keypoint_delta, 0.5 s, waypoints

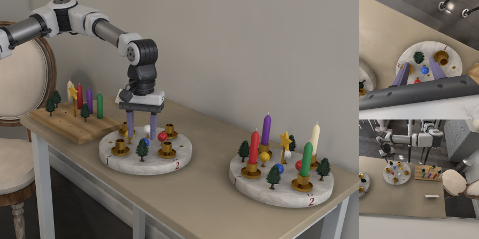R -81 462 1047, 1 100 -1, -98 1 18, 50. Base. Camera 575, 2 37 93, 100 -5 0

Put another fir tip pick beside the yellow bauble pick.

R354464635498500531501500468
